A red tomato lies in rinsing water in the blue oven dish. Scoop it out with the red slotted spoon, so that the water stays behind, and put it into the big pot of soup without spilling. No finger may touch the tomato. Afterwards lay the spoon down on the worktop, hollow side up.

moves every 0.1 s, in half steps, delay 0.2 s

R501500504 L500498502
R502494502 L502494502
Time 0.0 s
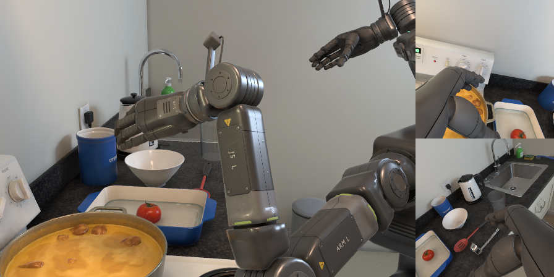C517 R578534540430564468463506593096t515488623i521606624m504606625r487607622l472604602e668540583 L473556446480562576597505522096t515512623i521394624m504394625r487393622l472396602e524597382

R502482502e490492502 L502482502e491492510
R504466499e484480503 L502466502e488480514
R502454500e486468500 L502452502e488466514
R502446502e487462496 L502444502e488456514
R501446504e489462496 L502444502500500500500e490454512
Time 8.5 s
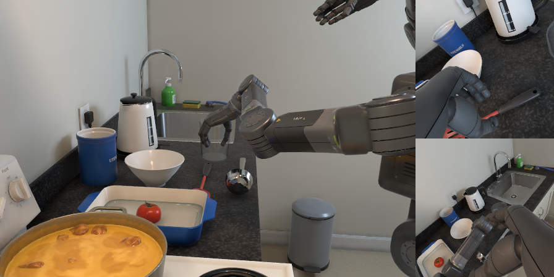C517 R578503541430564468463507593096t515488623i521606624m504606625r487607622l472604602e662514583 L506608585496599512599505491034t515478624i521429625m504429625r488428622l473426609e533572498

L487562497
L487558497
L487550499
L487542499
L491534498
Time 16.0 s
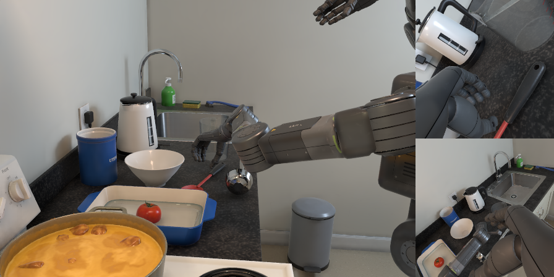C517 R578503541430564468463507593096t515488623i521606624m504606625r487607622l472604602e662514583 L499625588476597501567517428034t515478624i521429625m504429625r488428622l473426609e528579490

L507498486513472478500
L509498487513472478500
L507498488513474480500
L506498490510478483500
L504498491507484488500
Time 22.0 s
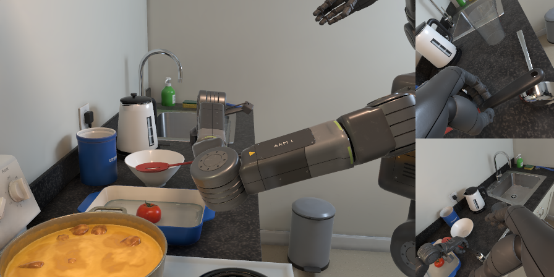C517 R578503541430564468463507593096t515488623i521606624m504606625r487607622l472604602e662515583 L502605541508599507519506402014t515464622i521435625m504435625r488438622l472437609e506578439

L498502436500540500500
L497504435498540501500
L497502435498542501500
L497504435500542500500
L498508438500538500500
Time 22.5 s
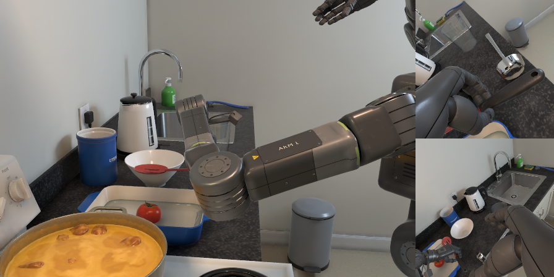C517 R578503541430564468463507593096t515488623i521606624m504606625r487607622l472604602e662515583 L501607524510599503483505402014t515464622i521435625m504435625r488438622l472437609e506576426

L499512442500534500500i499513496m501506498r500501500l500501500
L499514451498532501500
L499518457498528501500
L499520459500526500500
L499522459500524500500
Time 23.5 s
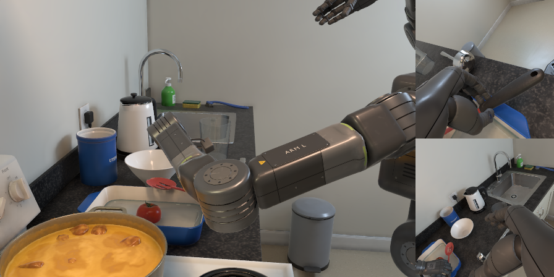C517 R578503540430564468463506593096t515488623i521606624m504606625r487607622l472604602e662515583 L500615500510600498438505422014t515465622i521436625m505436625r488439622l472438609e508575415

hold
hold
hold
L505498503
hold
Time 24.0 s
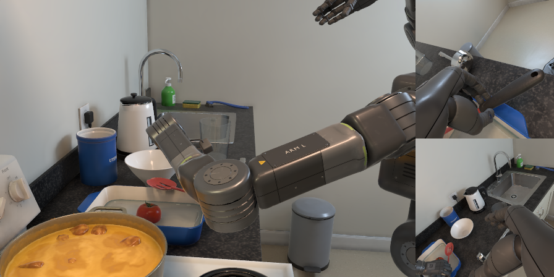C517 R578503540430564468463507593096t515488623i521606624m504606625r487607622l472604602e662515583 L500615500510599498437505422014t515465623i520436625m505436625r488439622l472438609e508575415

L505496503
hold
hold
hold
L504508499
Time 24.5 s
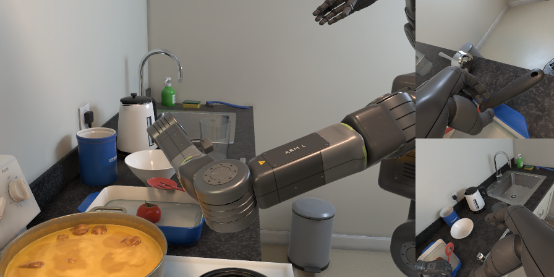C517 R578503540430564468463507593096t515488623i521606624m504606625r487607622l472604602e662515583 L500615500510599498437505422014t515465623i520436625m505436625r488439622l472438609e508575415

L504516499
L502520499e501500498
L502518501t501489497i500509497m500504499
L502510501t500496499i500503499m500501500
Lt500501500i500499500m500499500r500499500l500499500
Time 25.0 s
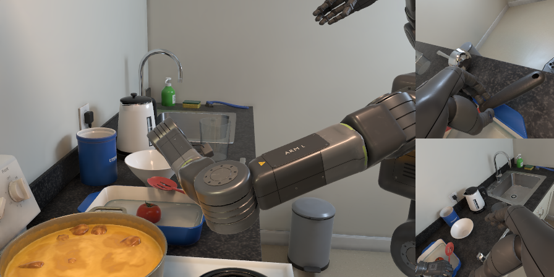C517 R578503540430564468463506593096t515488623i521606624m504606625r487607622l472604602e662515583 L500619500510599498437504422014t515465623i520436625m505436624r488439622l472438609e508576415

L502498499i500498500m500498500r500498500l500498500
Lt500502500i500498500m500498500r500497500l500497500
Lt500502500i500498500m500497500r500497500l500497500
Lt500503500i500498500m500497500r500497500l500497500
Lt500503500
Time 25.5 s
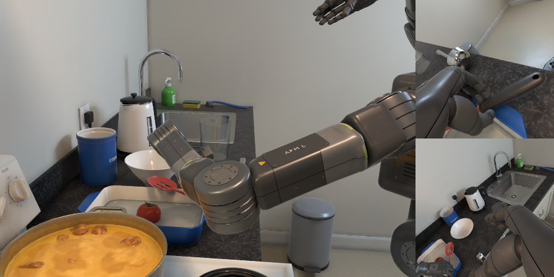C517 R578503540430564468463507593096t515488623i521606624m504606625r487607622l472604602e662515583 L500620501510599498437505422018t515467623i521433625m505434625r488437622l472436609e508576415

Lt500503500i500501500m501500500
Li500501500m500501500
L504496499t500506500i500499500m500499500r500497500l500497500
L511490495497502505500t500512501i500494500m499495500r500490500l500489500
L520486489495504512500m499494500r500491500l500490500
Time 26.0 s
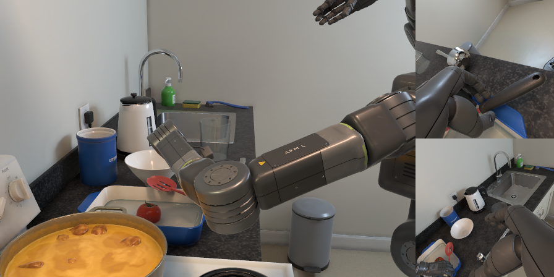C517 R578503540430564468463507593096t515488623i521606624m504606625r487607622l472604602e662514583 L500620501510599498437505422023t515469623i521432625m505432625r488434622l472433609e508576415

L534488481489506521500t500506501
L545496474483506529500t500502501i500498500
L548500471478504533500
L545502474475504531500
L539504477474502527500
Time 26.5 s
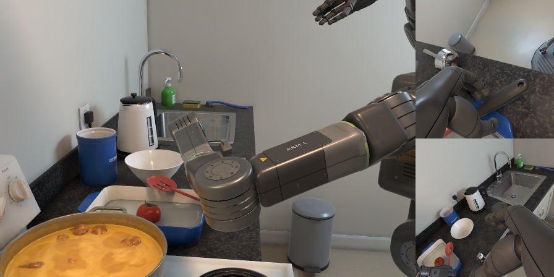C517 R578503540430564468463506593096t515488623i521606624m504606625r487607622l472604602e662514583 L506619496493599488435487425040t515481624i521426625m504426625r487425622l472423609e508572411

L533504483473500524500
L520502491481500515500
hold
hold
hold
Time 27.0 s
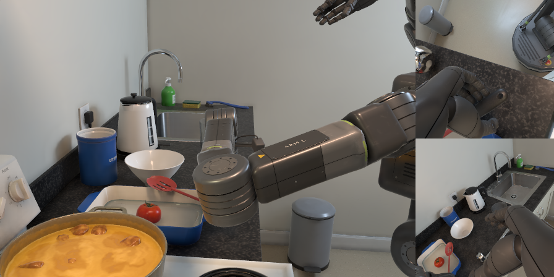C517 R578503541430564468463507593096t515488623i521606624m504606625r487607622l472604602e662514583 L513619490474592470440460431040t515481624i521426625m504426625r487425622l472423609e507572414

hold
L502498499
L502500499
hold
hold
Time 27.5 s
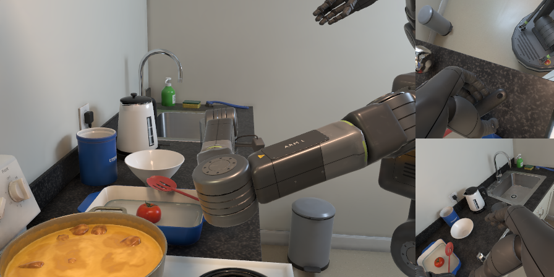C517 R578503540430564468463506593096t515488623i521606624m504606625r487607622l472604602e662514583 L513620490474592470439460431040t515481624i521426625m504426625r487425622l472423609e507572414

hold
L508502498492500508500
L514504496482498517500
L517504495475498523500
L518504497474498526500
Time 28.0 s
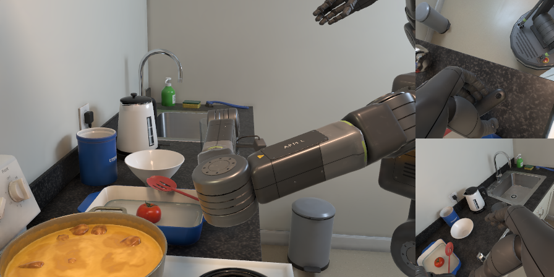C517 R578503540430564468463506593096t515488623i521606624m504606625r487607622l472604602e662514583 L514620490471590466441455433040t515481624i521426625m504426625r487425622l472423609e507572415

L515504500472498526500
L511504501472498526500
L507504502472500526500e494502564
L504506501472500526500e494492564
L502504501472500526500e494486564
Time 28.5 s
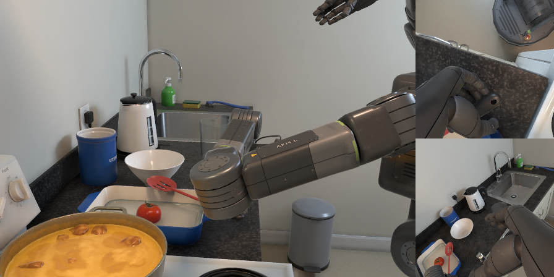C517 R578503541430564468463506593096t515488623i521606624m504606625r487607622l472604602e662514583 L516621489455573448453431444040t515481624i521426625m504426625r487425622l472423609e506577428

L502504501471500524500t500497500i500502500m500502500r500504500l500503500e498488565
L503504503469500525500t500495500i500504500m500504500r500505500l500504500e499482566
L501504504471500524500t500496500e497464569
L500504506471500524500t500494499i500502500m500501500e499452575
L497502505473500524500t500499500m500501500e503450574
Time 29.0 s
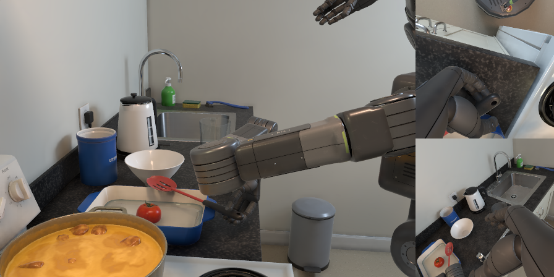C517 R578502541430564468463506593096t515488623i521606624m504606625r487607622l472604602e662514583 L516622488442545432471411465036t515479624i521428625m504427625r488428622l472425609e505574445

L499502502478500520500t500495499i500502500e508466560
L498500501485498514500t501489498i500506499m500503500e507476542
Lt500499500i501500500m500500501
L501498498498500501500t500505501
L501500498i500497501
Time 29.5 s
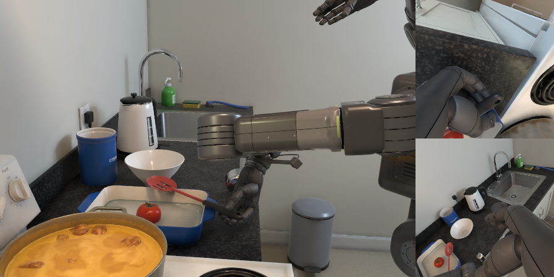C517 R578503541430564468463507593096t515488623i521606624m504606625r487607622l472604602e662514583 L514622490436517425490401486022t516469623i521433625m504431625r488430622l472427609e506564461

hold
hold
L502498501t500498500i500501500m500501500r500502500l501503500
L504498501t500492498i500504499m500503499r500506500l501507500e500488506
Lt500495500i500505500m500506500l500505500
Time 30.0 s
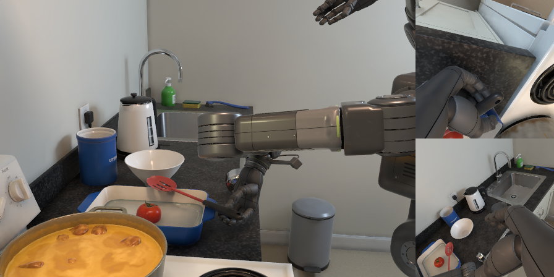C517 R578503541430564468463507593096t515488623i521606624m504606625r487607622l472604602e662515583 L514622489436517425490401486031t515476624i521430626m504430626r488430622l472427609e506563461

Lt500496500i500505500r500506500l500505500
Li500504500m500505500r500506500l500505500
Lt500497501i500505500m500506500r500506500l500505500
Lt500497500i500505500m500506500r500506500l500505500
Lt500496500i500504500m500505500r500501499l500505500
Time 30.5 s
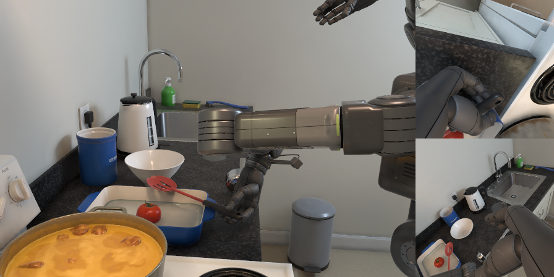C517 R578503541430564468463507593096t515488623i521606624m504606625r487607622l472604602e662515583 L515622490436517425489402486019t515470624i521436625m504436626r488438622l472435609e506562462

Lt500499500i500505500m500506500l500506500
Li500505500m500501500l500506500
Lt500489497i500505498m500503498r500501500
Lt502475490i499510495m501506496r500502499
Lt504464484i499516493m501510495r500504499
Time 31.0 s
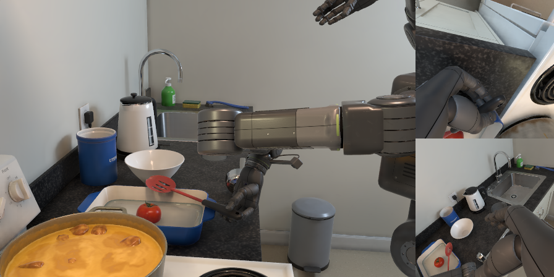C517 R578503541430564468463507593096t515488623i521606624m504606625r487607622l472604602e662515583 L515622490436517425489402486013t515470625i521442626m504441626r487440621l472444609e506562462

Li499517492
Lt504468485i499519492m500512495r501505498
hold
hold
L502476499499500502500e500478508
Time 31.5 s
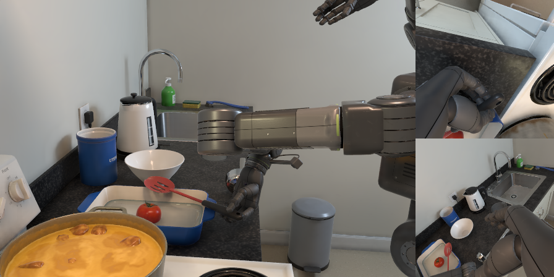C517 R578503541430564468463507593096t515488623i521606624m504606625r487607622l472604602e662515583 L515622490436517425489402486009t516465624i521441625m504441626r487441621l472445609e506562462

L501454498496500501500e499456511
L507432486492500500500e495434503
L515428469489500497500e496426499
L524436448486498493500e497428488
L530454432484498488500e497438480
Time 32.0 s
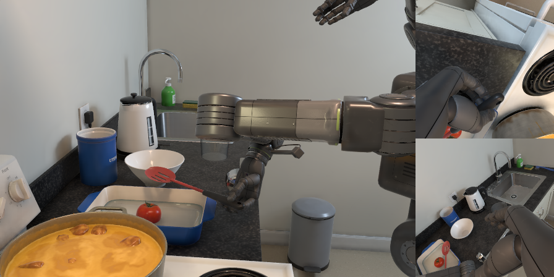C517 R578503541430564468463507593096t515488623i521606624m504606625r487607622l472604602e662514583 L515612488436514424489401491009t516465624i520441625m503441626r488441621l472445609e505554463

L530464426484498486500e498442476
L530466424484496486500e499442473
L528468426484496486500e502450475
L529470428484496486500e498470468
L527470431484498486500
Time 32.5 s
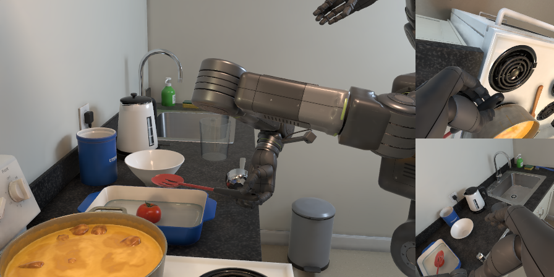C517 R578502541430564468463507593096t515488623i521606624m504606625r487607622l472604602e662515583 L522601471439510422478402504009t516465624i520441625m503441626r488441621l472445609e505538458

L524470436484498488500
L518478450487498491500t503469486m502512494r500504499
L512484466492498494500
L506492484
hold
